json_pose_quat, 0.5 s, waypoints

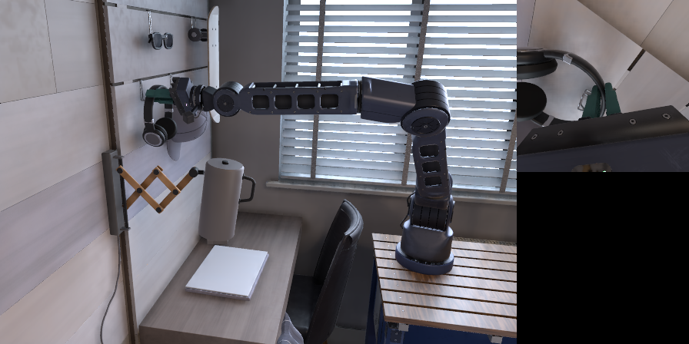R 1001 281 1459, 100 0 0, 0 69 72, 11. Camera 494 1360 1612, 18 -94 -31, -98 -19 1
{"arm": {"position": [1.001, 0.281, 1.459], "rotation": [0.650, 0.279, 0.650, 0.278], "gripper": 0.011}}

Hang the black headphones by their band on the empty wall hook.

{"arm": {"position": [1.018, 0.280, 1.419], "rotation": [0.651, 0.275, 0.651, 0.278], "gripper": 0.000}}
